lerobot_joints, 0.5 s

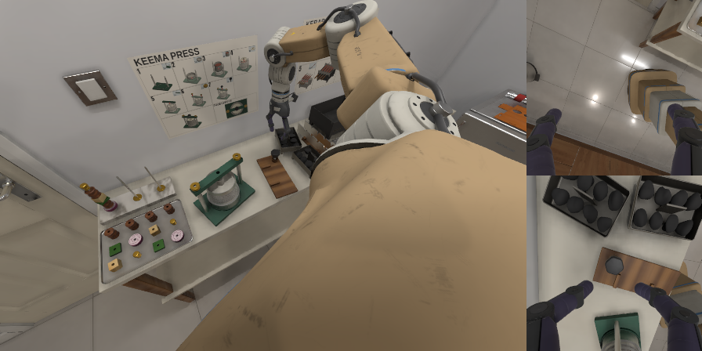R joints 109 66 -133 68 -69 17 -70, 344 -598 172, -1 2 -100, -95 32 1, 50, tips 0 -34 146, 0 33 147. L joints -23 140 17 110 -57 36 -131, 346 416 345, 0 0 -100, 0 -100 0, 126, tips 0 75 146, 0 -74 147. Torso joints 647. Base. Head -56 52. Camera 57 -64 660, 34 -51 -79, -83 -56 0
{"right_j1.pos": 109.0, "right_j2.pos": 66.2, "right_j3.pos": -132.9, "right_j4.pos": 67.6, "right_j5.pos": -69.2, "right_j6.pos": 17.3, "right_j7.pos": -69.8, "right_grip.pos": 40, "right_thumb_x.pos": 0.0, "right_thumb_y.pos": -33.9, "right_thumb_z.pos": 145.9, "right_index_x.pos": 0.0, "right_index_y.pos": 32.9, "right_index_z.pos": 146.7, "left_j1.pos": -23.4, "left_j2.pos": 140.2, "left_j3.pos": 16.6, "left_j4.pos": 110.0, "left_j5.pos": -56.6, "left_j6.pos": 36.0, "left_j7.pos": -130.5, "left_grip.pos": 100, "left_thumb_x.pos": 0.0, "left_thumb_y.pos": 74.6, "left_thumb_z.pos": 146.0, "left_index_x.pos": 0.0, "left_index_y.pos": -74.1, "left_index_z.pos": 146.5, "t1.pos": 647.4, "forward.pos": 0.0, "left.pos": 0.0, "turn_left.pos": 0.0, "pan.pos": -56.2, "tilt.pos": 51.7}

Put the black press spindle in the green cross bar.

{"right_j1.pos": 90.4, "right_j2.pos": 64.9, "right_j3.pos": -121.8, "right_j4.pos": 62.6, "right_j5.pos": -61.3, "right_j6.pos": 14.3, "right_j7.pos": -85.7, "right_grip.pos": 42, "right_thumb_x.pos": 0.0, "right_thumb_y.pos": -35.1, "right_thumb_z.pos": 145.9, "right_index_x.pos": 0.0, "right_index_y.pos": 34.9, "right_index_z.pos": 146.7, "left_j1.pos": -23.4, "left_j2.pos": 140.1, "left_j3.pos": 16.6, "left_j4.pos": 110.2, "left_j5.pos": -56.6, "left_j6.pos": 35.8, "left_j7.pos": -130.4, "left_grip.pos": 100, "left_thumb_x.pos": 0.0, "left_thumb_y.pos": 74.6, "left_thumb_z.pos": 146.0, "left_index_x.pos": 0.0, "left_index_y.pos": -74.1, "left_index_z.pos": 146.5, "t1.pos": 647.9, "forward.pos": 0.0, "left.pos": 0.0, "turn_left.pos": 0.0, "pan.pos": -56.1, "tilt.pos": 51.7}
